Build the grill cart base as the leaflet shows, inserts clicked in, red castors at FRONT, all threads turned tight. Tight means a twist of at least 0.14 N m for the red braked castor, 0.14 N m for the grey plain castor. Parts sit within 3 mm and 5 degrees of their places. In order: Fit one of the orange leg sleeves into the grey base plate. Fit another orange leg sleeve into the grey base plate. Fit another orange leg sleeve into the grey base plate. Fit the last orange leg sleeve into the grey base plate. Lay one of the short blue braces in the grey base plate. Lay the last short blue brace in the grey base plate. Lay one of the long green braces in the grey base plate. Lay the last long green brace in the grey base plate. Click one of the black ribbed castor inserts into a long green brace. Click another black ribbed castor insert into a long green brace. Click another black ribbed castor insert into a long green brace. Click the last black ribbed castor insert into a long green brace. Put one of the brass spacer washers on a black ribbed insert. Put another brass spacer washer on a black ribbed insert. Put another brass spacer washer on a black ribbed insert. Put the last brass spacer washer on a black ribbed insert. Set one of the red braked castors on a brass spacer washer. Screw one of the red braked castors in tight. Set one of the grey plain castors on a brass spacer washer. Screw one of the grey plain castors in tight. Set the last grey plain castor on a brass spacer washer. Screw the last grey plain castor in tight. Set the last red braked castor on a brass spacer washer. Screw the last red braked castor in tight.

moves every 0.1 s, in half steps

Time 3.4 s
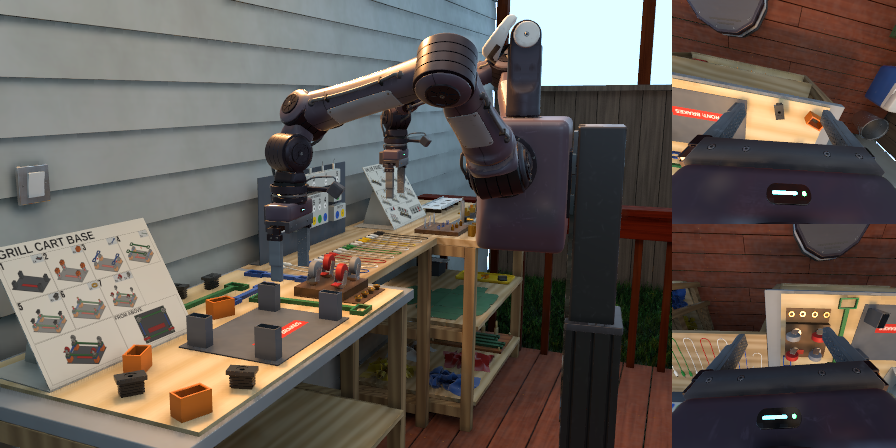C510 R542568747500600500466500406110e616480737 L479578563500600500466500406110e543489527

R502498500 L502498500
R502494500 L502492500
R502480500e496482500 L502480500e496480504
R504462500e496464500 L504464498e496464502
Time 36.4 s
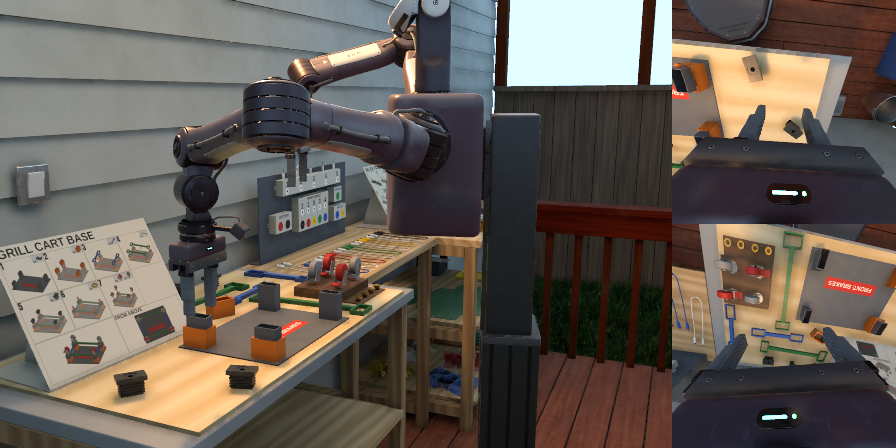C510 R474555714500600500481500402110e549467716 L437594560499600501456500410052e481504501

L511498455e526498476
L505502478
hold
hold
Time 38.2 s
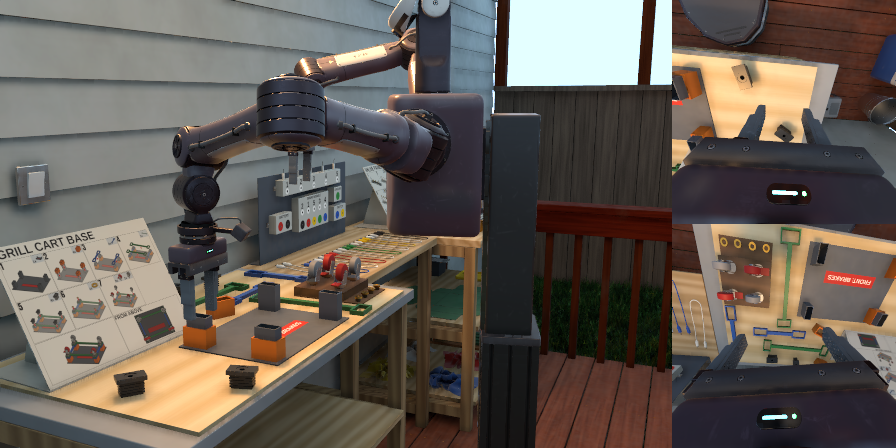C510 R476555719495600496475495403110e554469718 L439594551500600500456500410052e485504497

R514500523489510509500e531516514
R514502525487510511500e535524518
R514506523487510513500e537530521
R515510519485512513500e539534521
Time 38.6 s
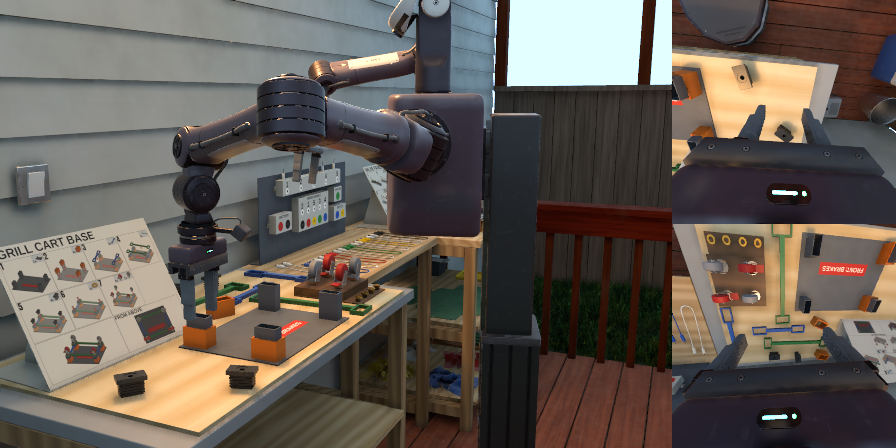C510 R478556724485598487468483407110e563474722 L439594551500600500456500410052e485504497

R513514515483512513500
R507518509481510515500
R502522500479508515500
R499526492479506515500
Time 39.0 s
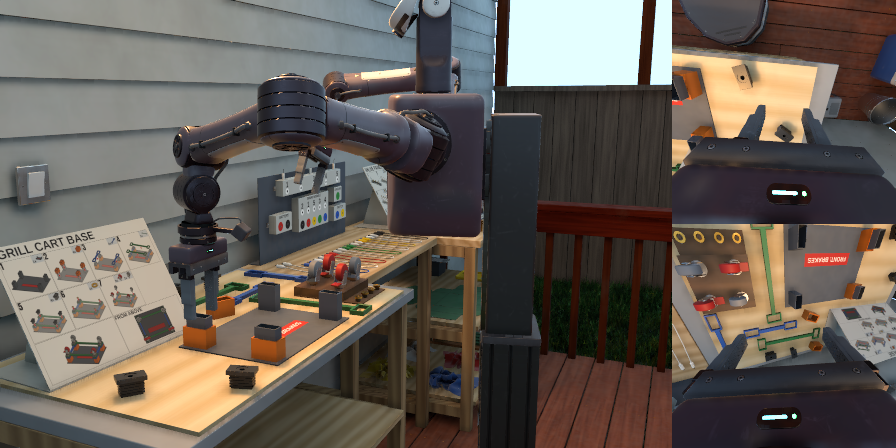C510 R479561725473593473464464414110e572485727 L439594552500600500456500410052e485504497

R491528481477502514500e520564525
R486532469477500514500e512574527
R479534458477498514500e502576524
R473536448477494514500e491576521
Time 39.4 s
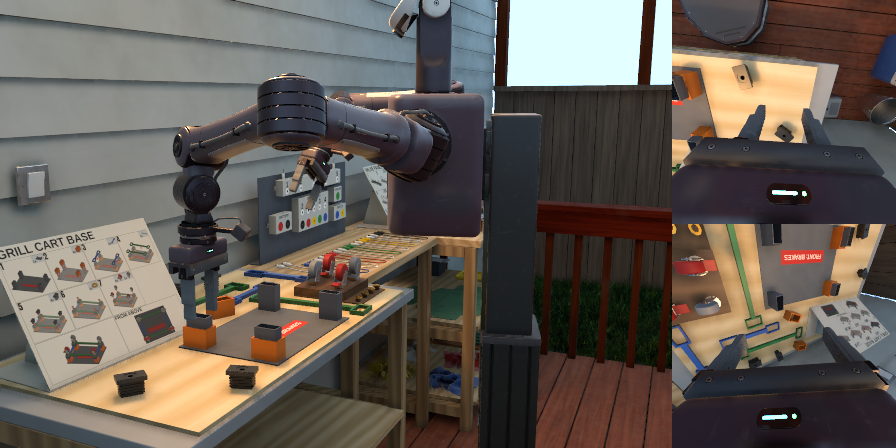C510 R475568718464582457470446422110e576500733 L439594552500600500456500410052e485504497

R468540440479490513500e475578520
R465542431481486509500e460580521
R463544421485482507500e449574519
R462544411489476507500e437568514
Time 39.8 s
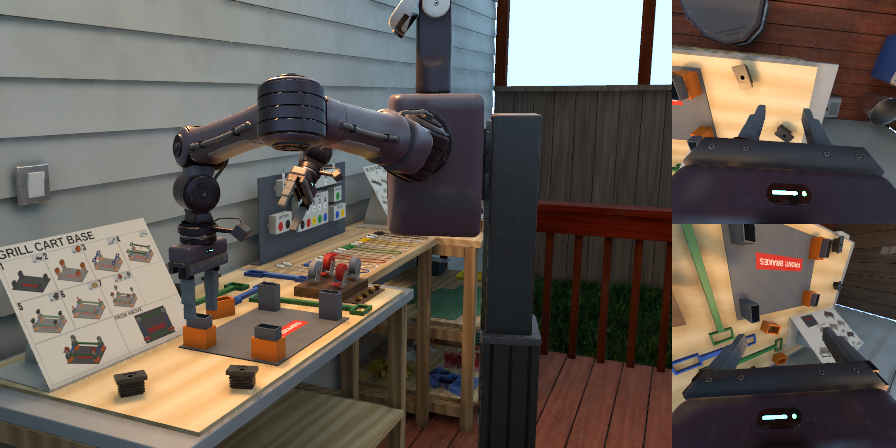C510 R467577705464574443482435426110e569517737 L439594552500600500456500410052e485504497

R466542408494474504500e427558509
R470540404500470502500e418546502 L502500498
R472534406506466504500e412528498
R478532410510466503500e406518494
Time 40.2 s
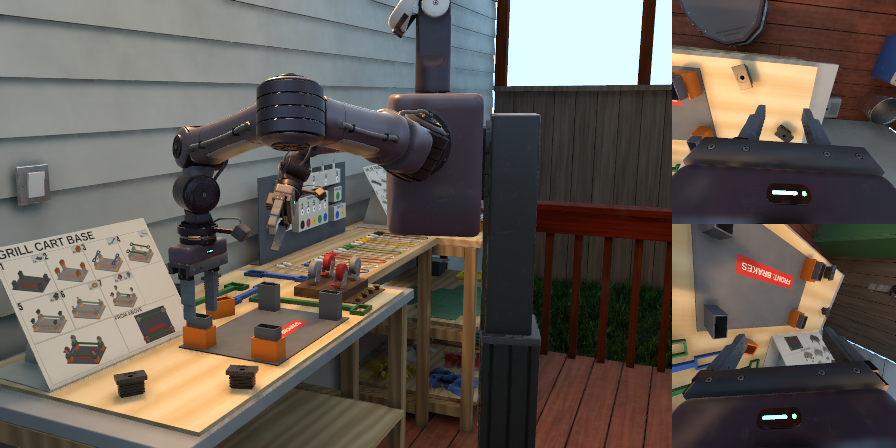C510 R459587682478573435504434425110e551526738 L439594552500600500456500410052e485504497

R483530419514466501500e405506488
R489528429518464503500e409496482
R492524443524464504500e413482476
R495522458526466504500e413470476
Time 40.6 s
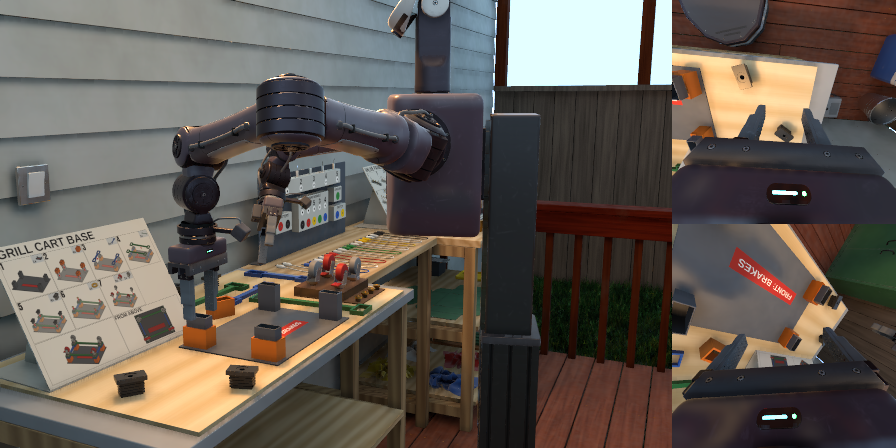C510 R456593668493581442524445420110e532525734 L439594551500600500456500410052e485504497

R494520474528468504500e424460469
R495516488530470504500e430458469
R494512500532474506500e442456468
R491508511532476506500e450454469
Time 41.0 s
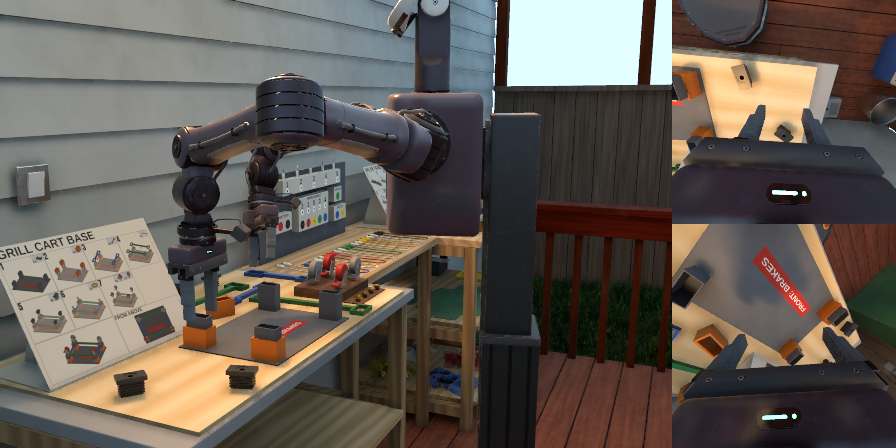C510 R454597665501593464546467418110e517516728 L439594551500600500456500410052e485504497

R491504521530478504500e454454465
R490500527530482504500e460454465
R490496529528484504500e468456468
R490492529526486504500e474460470
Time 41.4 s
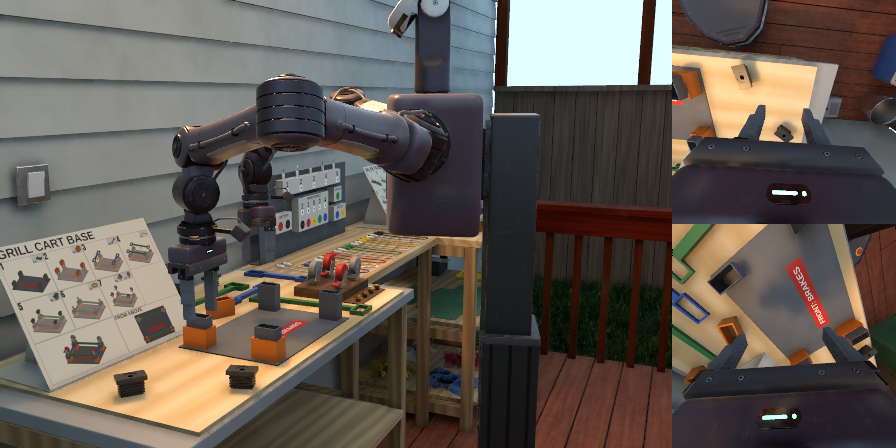C510 R451597670502598483557485420110e510506721 L439594551500600500456500410052e485504497

R490490529522488503500e480470475
R490490527518492503500e485472479
R495492522514494503500e487480481
R497494516510496503500e489486485
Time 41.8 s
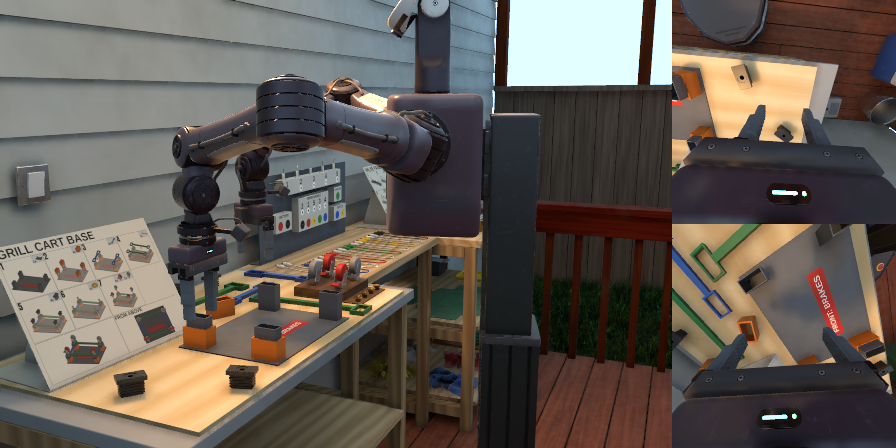C510 R449596676500600498564498423110e507499717 L439594551500600500456500410052e485504497

R499496510506498500500
hold
hold
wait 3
R506498500
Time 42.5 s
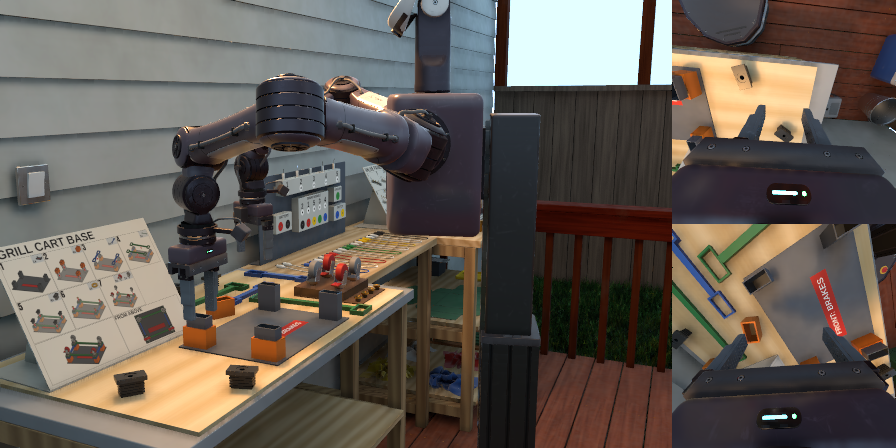C510 R448595677500600500564500423110e506498716 L439594551500600500456500410052e485504497

hold
hold
hold
R489514507500500502460
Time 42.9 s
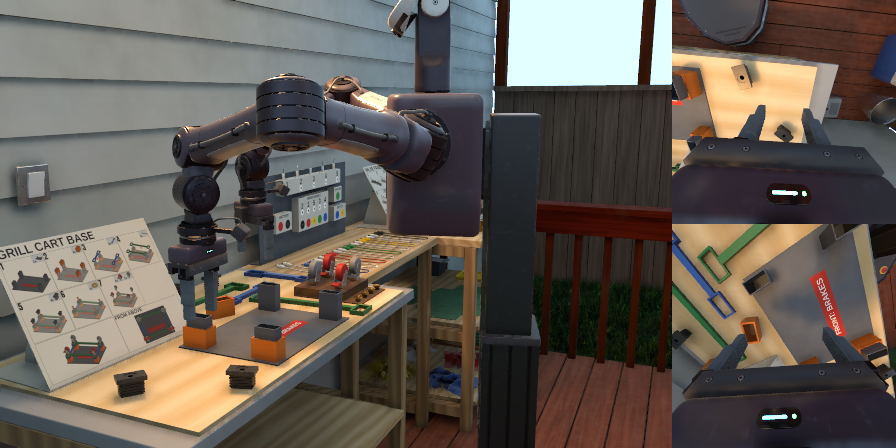C510 R449595677500600500564500423110e506498716 L439594551500600500456500410052e485504497

R475530514500500502460
R461546519500500500460
R448556525500500500460
R444562526500498500472
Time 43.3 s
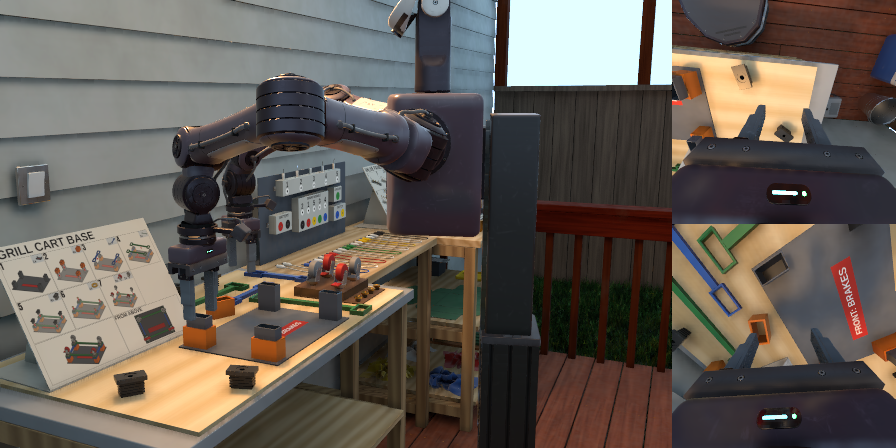C510 R440605681500600500564500423076e501504712 L439594551500600500456500410052e485504497

R444562526
R446560526500500502500e464556466
R452556523
R469542516
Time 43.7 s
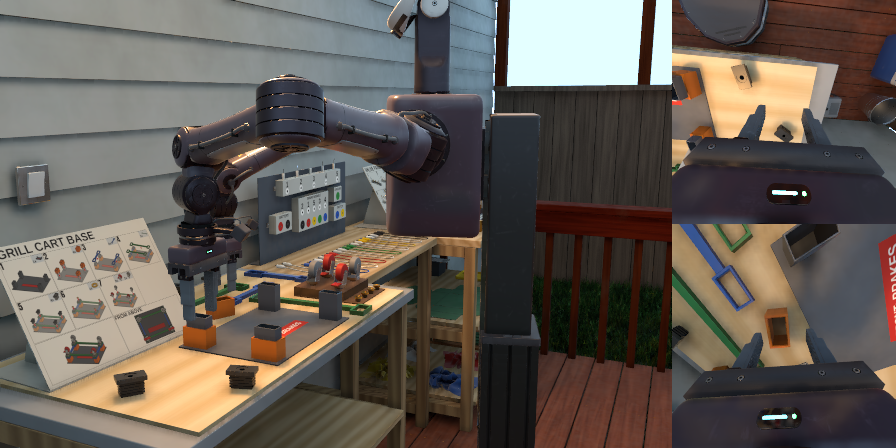C510 R427620687501600500564499424062e493515704 L439594551500600500456500410052e485504497

R483526509
R494514506
R498506502
R502502502
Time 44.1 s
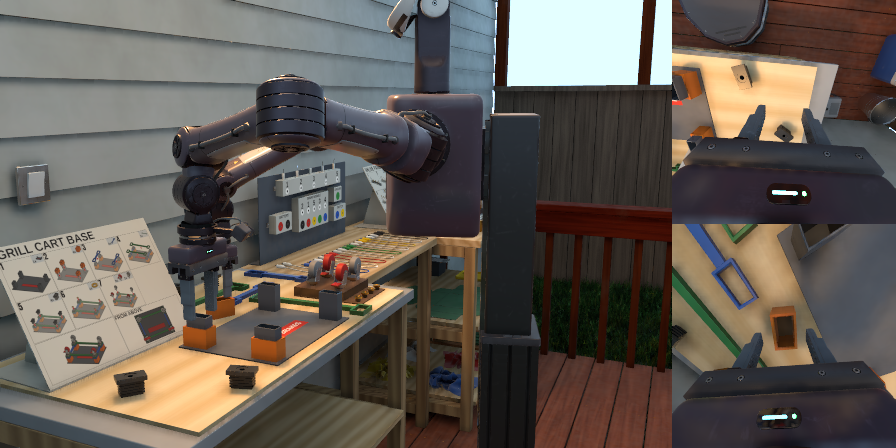C510 R425623688500600500564500424062e491518701 L439594551500600500456500410052e485504497

hold
R504500502
hold
R504502500
R502520500
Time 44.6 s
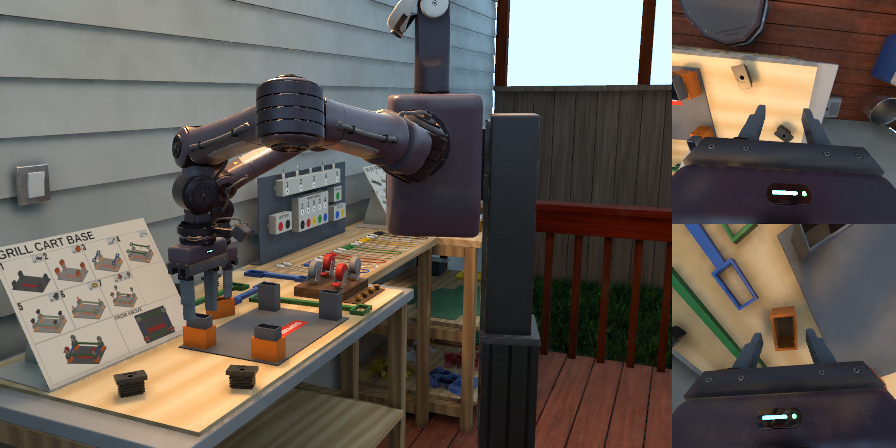C510 R425624688500600500564500424062e491519701 L439594551500600500456500410052e485504497

R502538498
R502538498
R502528500500498500469
R504516500
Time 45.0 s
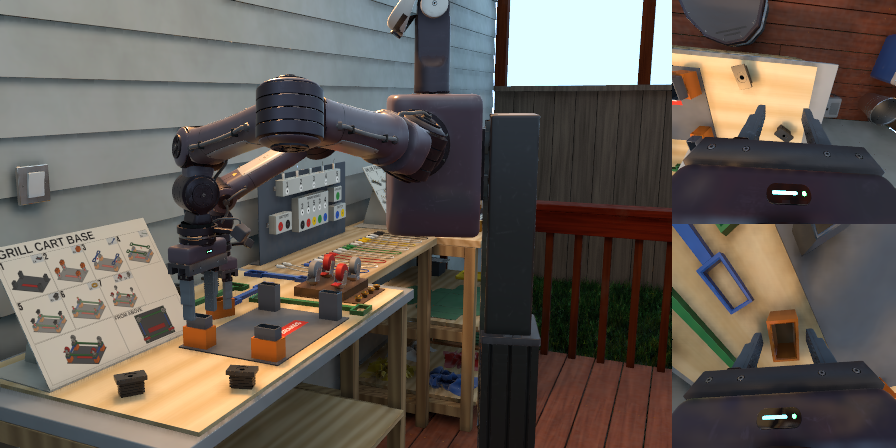C510 R424631688500600500565500424062e489524699 L439594551500600500456500410052e485504497

R504508500
hold
hold
hold
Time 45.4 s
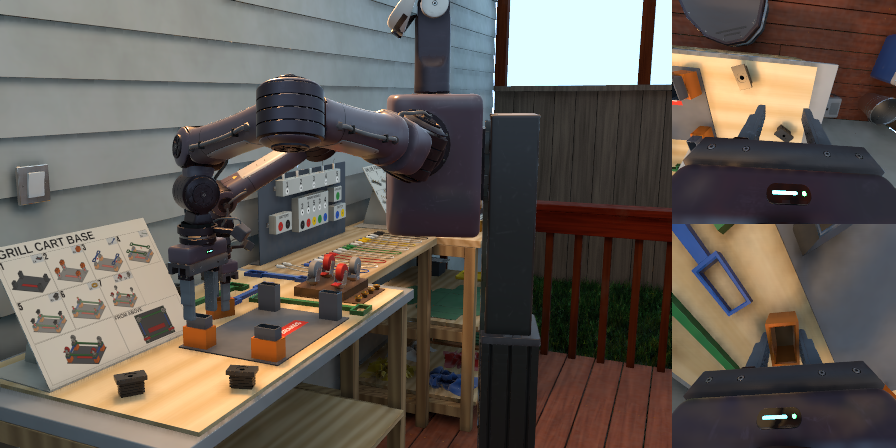C510 R425633687500600500565500424037e489525698 L439594551500600500456500410052e485504497

hold
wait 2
R504474504
R503452510500494502500
R502450532500482500500
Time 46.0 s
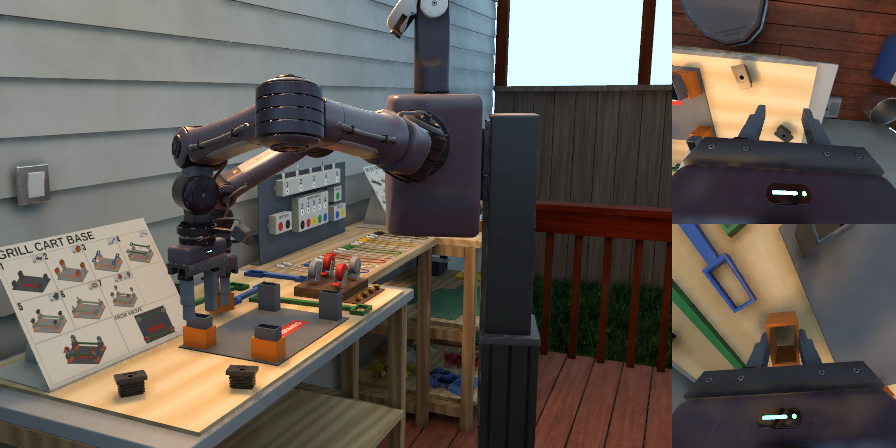C510 R424628688499600500567500425037e490521701 L439594551500600500456500410052e485504497

R504464552500472500500e509492515
R504472564500468500500
R502480566500466500500
R502482564500464500500e506504502
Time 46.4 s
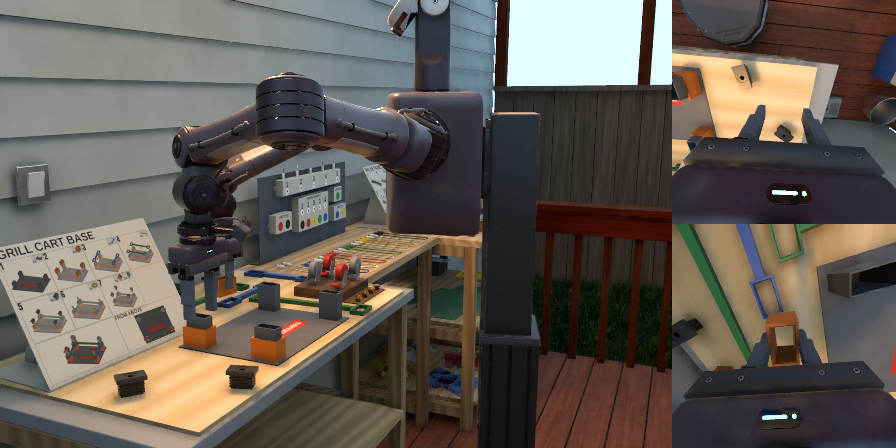C510 R425622700500600500580500440037e493518705 L439594551500600500456500410052e485504497

R502478564500464500500e504512504
R504478564500466500500e498506502
R504480562500466500500e496508494
R504480562500464500500e493512489
